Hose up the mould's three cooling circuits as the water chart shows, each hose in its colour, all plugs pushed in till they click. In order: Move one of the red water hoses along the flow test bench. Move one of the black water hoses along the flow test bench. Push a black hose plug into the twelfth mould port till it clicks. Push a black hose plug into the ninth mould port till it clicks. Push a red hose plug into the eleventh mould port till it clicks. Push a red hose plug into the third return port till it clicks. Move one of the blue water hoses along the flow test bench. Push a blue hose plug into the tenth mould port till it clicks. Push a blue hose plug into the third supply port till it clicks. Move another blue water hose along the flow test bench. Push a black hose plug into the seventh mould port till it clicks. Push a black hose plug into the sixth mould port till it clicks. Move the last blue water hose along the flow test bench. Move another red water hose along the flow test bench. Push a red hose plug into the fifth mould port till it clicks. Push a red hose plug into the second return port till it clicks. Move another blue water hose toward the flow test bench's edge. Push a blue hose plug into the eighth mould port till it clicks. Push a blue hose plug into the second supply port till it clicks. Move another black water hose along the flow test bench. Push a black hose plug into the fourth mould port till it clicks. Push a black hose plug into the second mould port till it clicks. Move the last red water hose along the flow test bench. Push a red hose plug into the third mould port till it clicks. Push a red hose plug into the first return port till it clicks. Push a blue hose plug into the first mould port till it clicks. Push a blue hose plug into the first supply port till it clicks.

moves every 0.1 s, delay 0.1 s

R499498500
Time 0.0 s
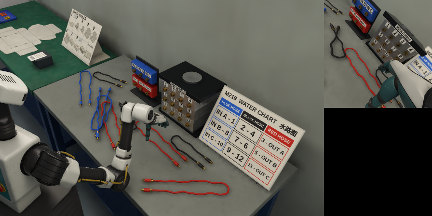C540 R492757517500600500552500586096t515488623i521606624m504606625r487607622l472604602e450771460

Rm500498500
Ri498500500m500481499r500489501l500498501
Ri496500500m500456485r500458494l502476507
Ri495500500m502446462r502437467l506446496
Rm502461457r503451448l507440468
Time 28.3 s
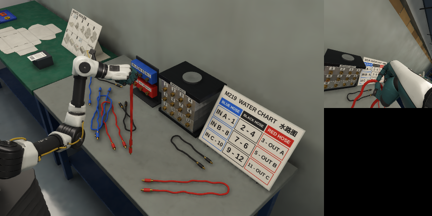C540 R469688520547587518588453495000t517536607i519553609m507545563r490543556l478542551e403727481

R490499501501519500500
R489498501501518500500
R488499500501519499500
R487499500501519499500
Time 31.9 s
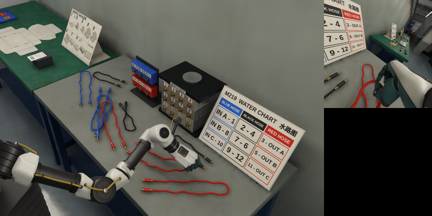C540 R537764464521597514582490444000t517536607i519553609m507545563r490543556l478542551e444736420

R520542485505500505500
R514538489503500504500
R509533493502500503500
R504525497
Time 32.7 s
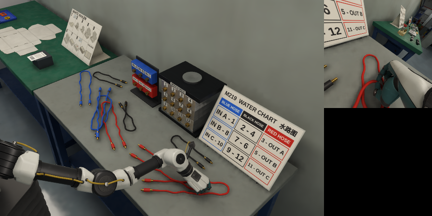C540 R545786458513597520583501444000t517536607i519553609m507545563r490543556l478542551e443735427

hold
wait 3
R497497499
hold
hold
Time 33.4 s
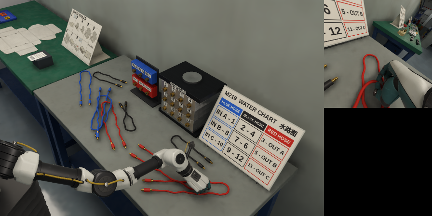C540 R544786458513597520583501444000t517536607i519553609m507545563r490543556l478542551e443735427

hold
Rt503517489i504485488m500500501l500500501
Rt502505496i501499495m500499505r500498503
Rt500489499i498516499m500498507r500499505l501498504
Rt500484500i498521500m500499509r500498506l501497507
Rt499483501i497519501
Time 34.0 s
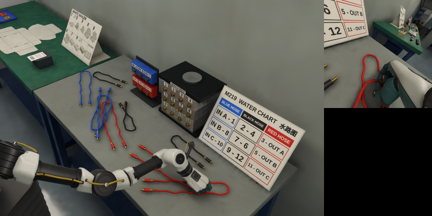C540 R544786458513597520583501444012t517528606i517567607m507543570r490541561l479540555e443735427

Ri499508500m500501504r500500502
Rt500497500r500500502l500500502
Rr500500502
R498498499r500500502
Rr500500502
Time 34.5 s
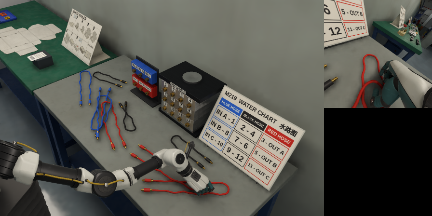C540 R544786458513597520583501444025t517519607i516575608m507544574r490541565l478539559e443735427

hold
R498499500
hold
hold
R498496499
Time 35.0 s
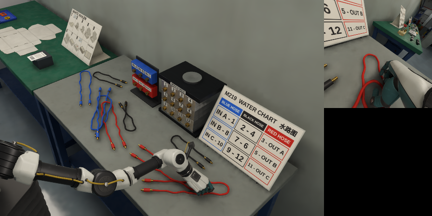C540 R544787459513597520583501444025t517519607i516575608m507544574r490540566l478539559e443735427

R498494499
R498492499
R498489499
R498484499
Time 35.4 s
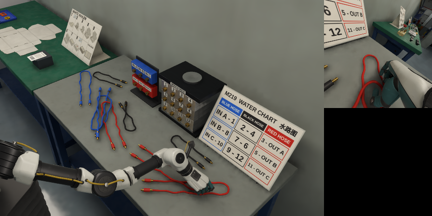C540 R544784459513597520583501444025t517519607i516575608m507544574r490540566l478539559e443735426

R498478499
R498473499
R498471499
R498477499
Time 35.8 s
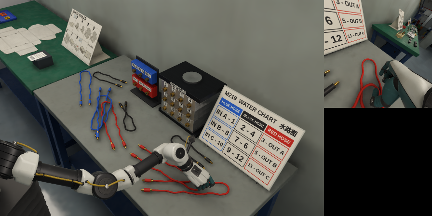C540 R544775459513597520583500444025t517519607i516575608m507544574r490540566l478539559e445733423

hold
R498496499
hold
hold
R491490504t500504500i500495500
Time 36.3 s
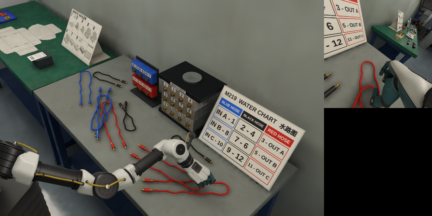C540 R544772458513597520583501444025t517519607i516575608m507544574r490540566l478539559e446732422

R484484510500497499500
R476487515500491499500t500504500i501495500
R472494517500485500500i500497500
R470498518500482501500t500502500i500498500
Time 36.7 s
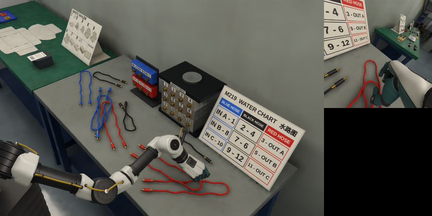C540 R536768464512597522589500454018t517524607i517569608m507544574r490540566l478539559e445734414

R471498518500481501500t500503500
R473498517500481500500t500501499i500497499
R475498517500481500500t500501500i500499500
R476498516500482501500t500502499i500497499m500500499r500500499
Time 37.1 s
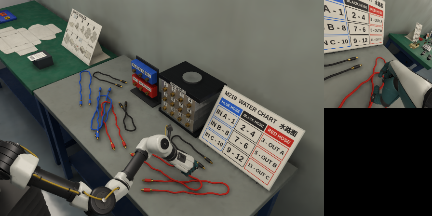C540 R524768472505597523598499480015t517526606i517566607m507544574r490540566l478539559e444734404

R477498516500481501500t501501500i500501500m499500500r500499500
R477498516501481500500
R476498516501481500500t500499501i500502501m500500501
R476498515500481500500
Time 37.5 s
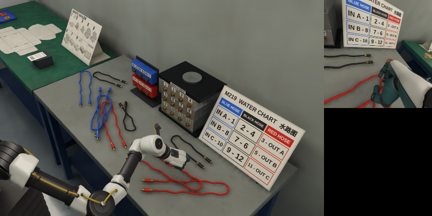C540 R515768479499597524600500507014t518527606i517567607m506544574r490540566l478539559e445731397

R479498514500482500500r500501500
R479499514500482501500
R479498514500481501500
R481498514500481500500
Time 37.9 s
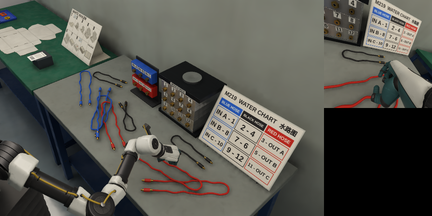C540 R506768485492597522594500533014t517526607i517568608m506544574r490540566l478539559e446729395

R482498513501482500500
R480499514501482500500
R479498514500481500500
R478498515500481500500
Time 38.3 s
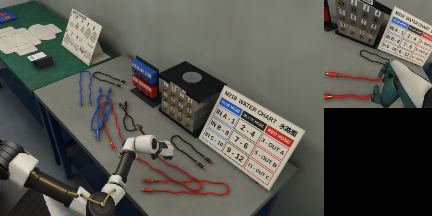C540 R498768491486597520582500557015t517526607i517568608m506544574r490540566l478539559e446729395

R479498515500481500500
R479498515500482500500
R480498514500482500500
R479499515500481500500
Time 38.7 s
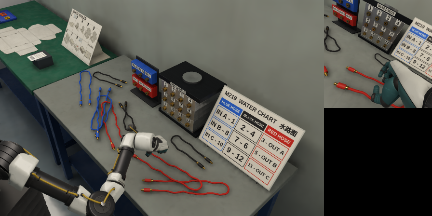C540 R489768497482597515563500577015t517526607i517568608m506544574r490540566l478539559e445732399

R479499515500482500500
R478499515500482501500
R478499515500482501500
R478499515500481500500
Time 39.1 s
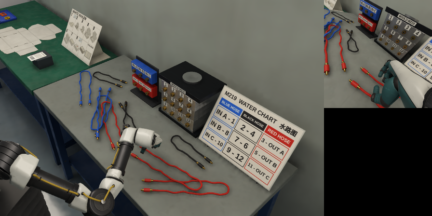C540 R481769503478597510541500591015t517526607i517568608m506544574r490540566l478539559e443737407

R478499514500481500500
R478499514500482500500
R478500515500482500500
R477500516500481500500
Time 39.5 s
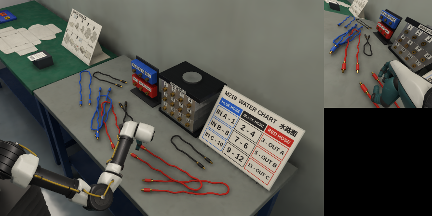C540 R472769509476597503515500599015t517526607i517568608m506544574r490540566l478539559e440741417

R475500517501481500500
R473501518501482500500
R472502519500482500500
R470503520500482500500
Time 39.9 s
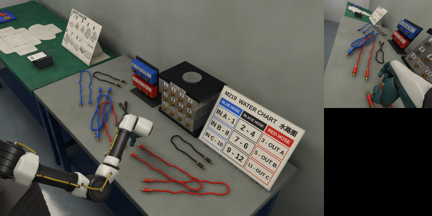C540 R461771517476597497488500599015t517526607i517568608m506544574r490540566l478539559e434744431

R469504521500483500500
R470507519500488500500
R473509517500493499500
R483507510
